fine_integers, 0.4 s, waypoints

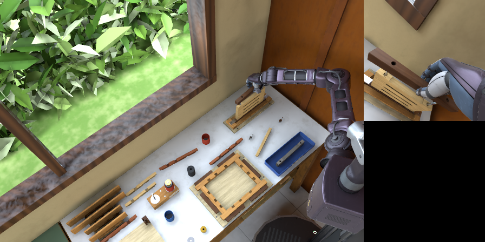R 464 -528 1040, 1 -1 -100, 85 -52 1, 16, tips 11 26 106, 18 53 104, 4 55 103, -8 34 55, -18 32 50. Base. Camera 287 491 2397, 27 -46 -85, -92 -37 -10
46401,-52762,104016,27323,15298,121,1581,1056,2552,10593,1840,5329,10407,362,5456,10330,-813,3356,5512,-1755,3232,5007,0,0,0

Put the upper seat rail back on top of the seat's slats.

46562,-52600,103652,27709,14382,256,91,1075,3830,10275,1789,4858,10262,298,5016,10155,-815,3357,5516,-1815,3240,4943,1,5,-1
